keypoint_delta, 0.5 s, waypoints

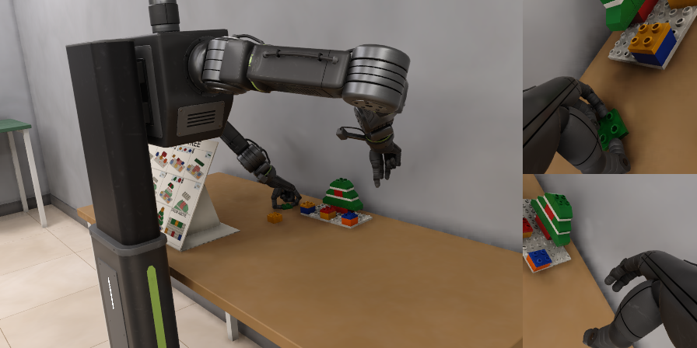R 267 343 1181, 1 100 0, 45 -1 89, 56, tips 13 5 104, 20 73 105, 5 73 105, -9 34 55, -19 34 49. L 39 509 1495, 0 100 0, -96 0 -30, 16, tips 14 -19 90, 15 -59 90, 5 -37 59, -8 -33 53, -17 -33 48. Base. Camera 506, -2 25 97, 100 8 0

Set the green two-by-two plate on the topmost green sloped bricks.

R500500500503500505499500497t500500500i500500500m500500500r500500499l500500500 L500472500513500505484500497t501489497i502512496m500500496r500500497l500500497 B500500500
